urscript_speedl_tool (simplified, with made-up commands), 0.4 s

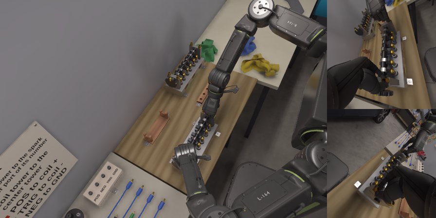R 137 952 585, 9 98 19, -45 21 -87, 2, tips 12 28 104, 13 48 105, 6 37 54, -8 34 49, -18 33 44. L 5 953 370, 2 98 -21, 11 -21 -97, 2, tips 13 -28 104, 13 -48 105, 6 -37 53, -8 -34 48, -18 -34 44. Base. Camera 1108, -8 83 55, 99 10 0

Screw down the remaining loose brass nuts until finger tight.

right: speedl(in_tool([-0.004, 0.000, 0.001, 0.01, 0.35, 1.62]), a=5)
right: rq_move(254)
right: set_thumb([0.000, 0.000, 0.000])
right: set_index([0.000, 0.000, 0.000])
right: set_middle([0.000, 0.003, -0.004])
right: set_ring([0.000, 0.001, -0.004])
right: set_little([-0.001, 0.003, -0.002])
left: speedl(in_tool([0.003, -0.002, 0.000, -0.01, -0.36, 1.63]), a=5)
left: rq_move(255)
left: set_thumb([0.000, 0.000, 0.000])
left: set_index([0.000, 0.000, 0.000])
left: set_middle([0.000, 0.000, 0.000])
left: set_ring([0.000, 0.000, 0.000])
left: set_little([0.000, 0.000, 0.000])
set_base([0.000, 0.000, 0.000])
